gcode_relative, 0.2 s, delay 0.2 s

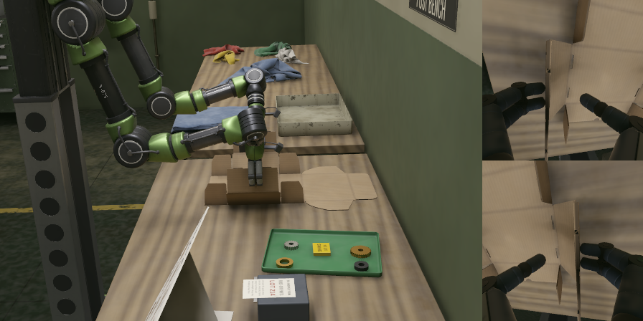R 535 -122 97, 1 15 -99, -1 -99 -15, 46, tips 0 -32 130, 12 31 131, -12 31 131. L 539 187 97, 1 -15 -99, -2 -99 15, 47, tips 0 32 130, 12 -32 131, -12 -31 131. Base. Camera 572 -1882 819, -4 94 -35, 100 3 -5

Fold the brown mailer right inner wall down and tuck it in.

T1 G91 G1 X-0.7 Y-0.3 Z19.0 A-1.6 B-3.2 C0.2 S46.3
T1 M100 (middle) 0.0 -0.9 0.1
T2 G91 G1 X-0.5 Y-0.6 Z19.6 A1.9 B-3.2 C0.4 S46.9
